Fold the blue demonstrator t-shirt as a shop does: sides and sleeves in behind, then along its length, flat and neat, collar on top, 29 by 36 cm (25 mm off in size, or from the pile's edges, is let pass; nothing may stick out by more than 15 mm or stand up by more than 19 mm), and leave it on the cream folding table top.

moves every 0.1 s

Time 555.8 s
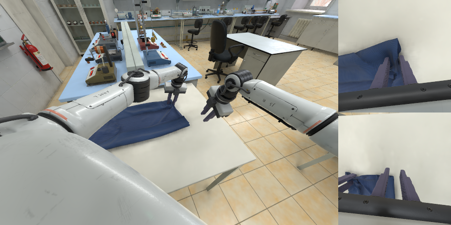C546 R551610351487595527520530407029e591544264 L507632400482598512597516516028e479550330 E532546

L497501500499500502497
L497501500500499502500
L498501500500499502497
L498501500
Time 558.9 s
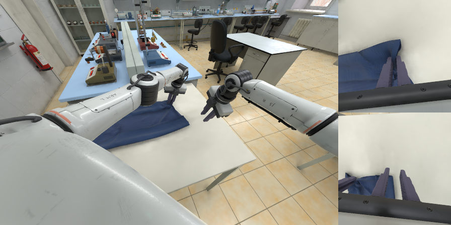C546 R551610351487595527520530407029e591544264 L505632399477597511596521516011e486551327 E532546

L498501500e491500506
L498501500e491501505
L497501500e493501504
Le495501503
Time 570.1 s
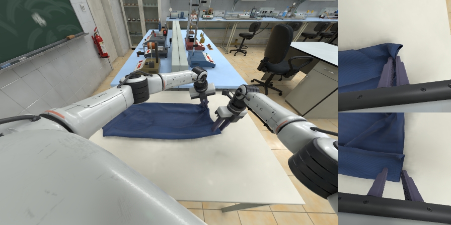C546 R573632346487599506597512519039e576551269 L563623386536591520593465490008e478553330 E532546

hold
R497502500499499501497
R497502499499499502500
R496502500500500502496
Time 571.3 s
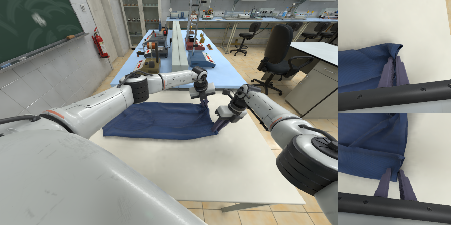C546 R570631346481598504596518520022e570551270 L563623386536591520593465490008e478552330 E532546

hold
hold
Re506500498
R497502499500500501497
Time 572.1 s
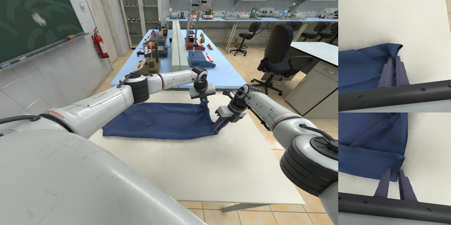C546 R570631346480598504596519520022e572550270 L563623386536591520593465490008e478552330 E532546

R496502499500500502500
R495503499500500502490
hold
R494503499500500502490
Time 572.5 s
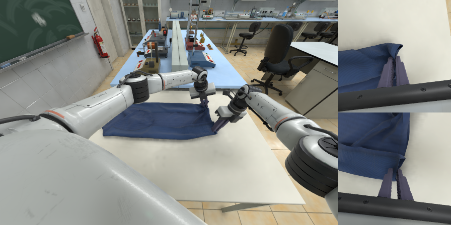C546 R569631345478598504596520520013e574550270 L563623386536591520593465490008e478552330 E532546

R497502500500500501495
R497502500500500500495
hold
R500502499
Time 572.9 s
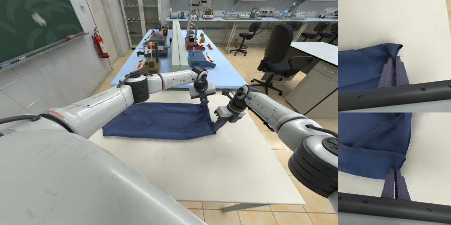C546 R568631345478598505596520520004e575550269 L563623386536591520593465490008e478552330 E532546

hold
hold
hold
R500501500
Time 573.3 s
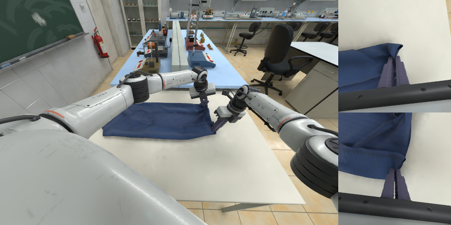C546 R568631345478597505596520520004e576550269 L563623386536591520593465490008e478552330 E532546

R500498499501502499500
R500495498501503498500
R502492497501503498500
R501491497502502498500
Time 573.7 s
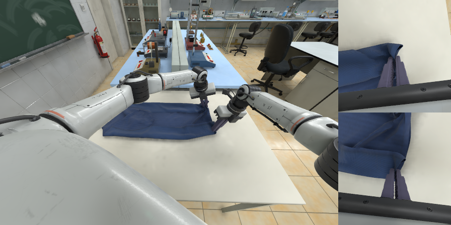C546 R568629344481598507597518517004e584546267 L563623386536591520593465490008e478552330 E532546

R500490497502502498500
R500489497501503498500
R500488497501503498500
R500490497
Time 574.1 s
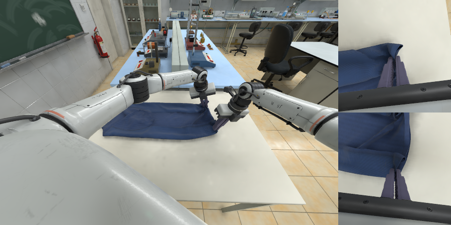C546 R568624343484598510598514514004e590541264 L563623386536591520593465490008e478552330 E532546

R500495498
hold
R499500500500500500500
hold
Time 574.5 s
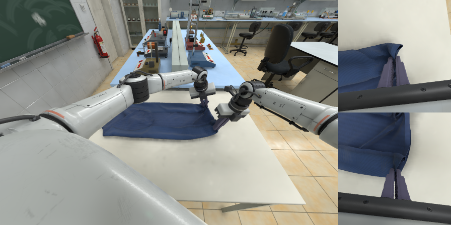C546 R568623343484598510598514514004e592540264 L563623386536591520593465490008e478552330 E532546

hold
R501506498499501498500
R502512496498501497500
R502513496498500497500
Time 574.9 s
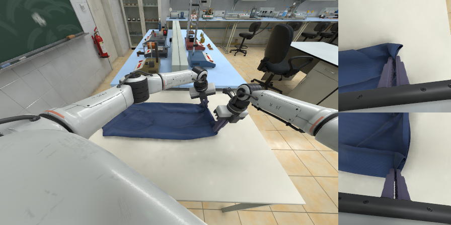C546 R568627342487599509599512513004e591541264 L563623386536591520593465490008e478552330 E532546

R503510498499500496509
R504505499
R504501500499500499522
R506499501
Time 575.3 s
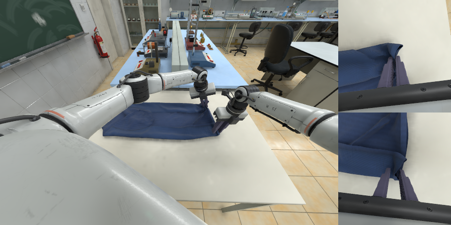C546 R570629341491599507599508513026e589542265 L563623386536591520593465490008e477552330 E532546

R505499501500500500510
R505497500
R505494499500500500508
R505492499
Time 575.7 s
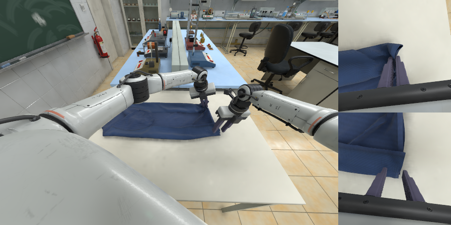C546 R572627341491599507599508513042e590541265 L563623386536591520593465490008e478552330 E532546

R505492499500500500509
R505491498
R504491498
R502495498
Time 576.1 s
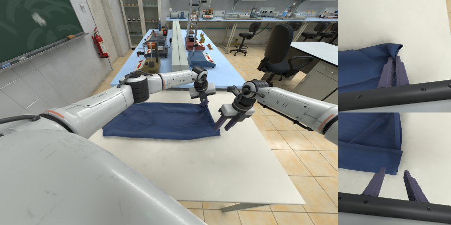C546 R574623341491599507599508513051e592539264 L563623386536591520593465490008e478552330 E532546

hold
R500500500
hold
R500501500
R499505500499501500500
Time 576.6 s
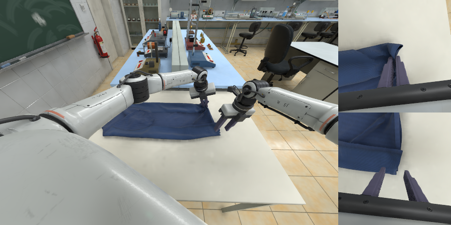C546 R574623341491599507599508512051e593539263 L563623386536591520593465490008e478552330 E532546

R497510500498502499500
R496512500497502499500
R496512500497502499500
R497511500497503499500
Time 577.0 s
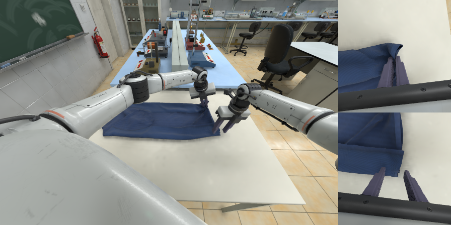C546 R573628340492600503599508509051e588542266 L563623386536591520593465490008e478552330 E532546

R498510500497502498500
R499507500
R499506500
R500505500500501500500
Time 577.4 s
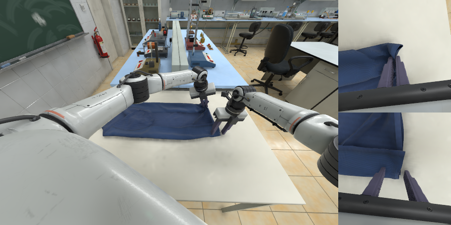C546 R572632340493600501600506507051e583545267 L563623386536591520593465490008e478552330 E532546

R500504500
hold
R500502500500500500495
hold
R499502500500500501492
R498502500
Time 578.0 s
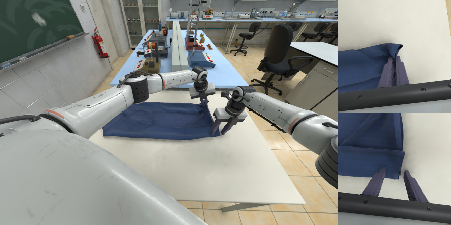C546 R572632341493600501600507506051e583545267 L563623386536591520593465490008e478552330 E532546

R497502500500499501488
hold
R497502499500500501497
R496502499
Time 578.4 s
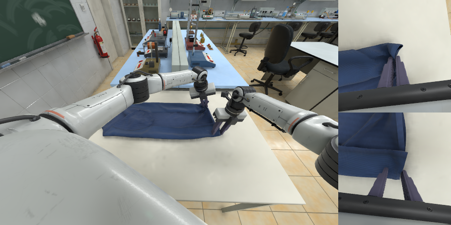C546 R571632341492600501599508507036e583545267 L563623386536591520593465490008e478552330 E532546

R497502499500500501496
R497502500
R497502500500500501497
hold
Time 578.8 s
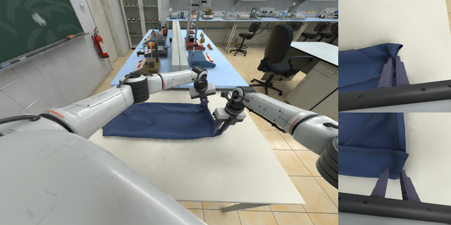C546 R570632341491600501599509507030e583546267 L563623386536591520593465490008e478552330 E532546

R497502500500500501496
R497502499499500502500
R498502499499500502496
R497502499
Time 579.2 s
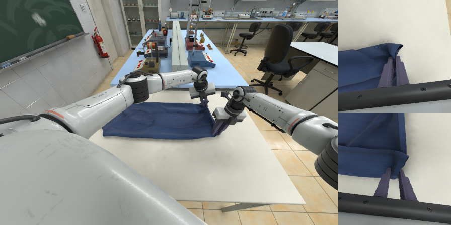C546 R569632340489599501599511507022e583546267 L563623386536591520593465490008e478552330 E532546

R498502499500500501500
R498502500
hold
hold
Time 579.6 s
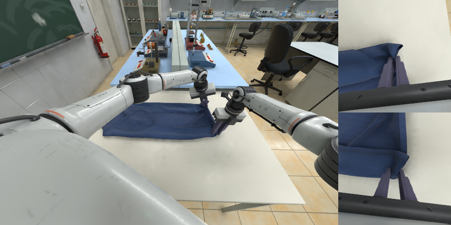C546 R569632340488599501599512507022e583546267 L563623386536591520593465490008e478552330 E532546

hold
R498502499500500501497
R498503499500500502495
R497503499
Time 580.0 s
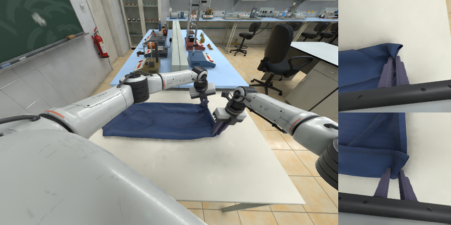C546 R569632340487599501599513506022e584546267 L563623386536591520593465490008e478552330 E532546

R496503499500500502492
hold
R498502500499500502495
R497502499
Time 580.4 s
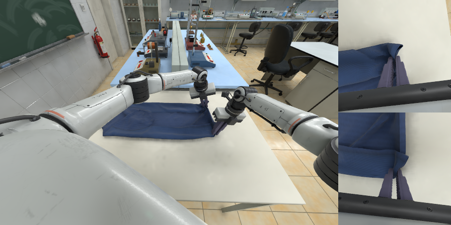C546 R568632340484599501599516506010e583547267 L563623386536591520593465490008e478552330 E532546

R498503499500499501497
R498503499500499501500
hold
R498503499499500501500
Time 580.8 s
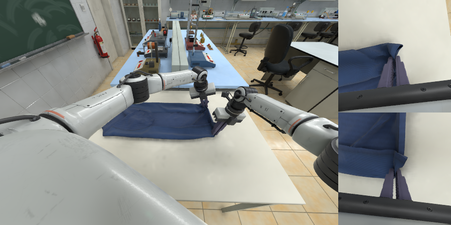C546 R567632340483599501598517507007e583547267 L563623386536591520593465490008e478552330 E532546

hold
hold
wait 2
R498502499500500500500
R498499499501500500500
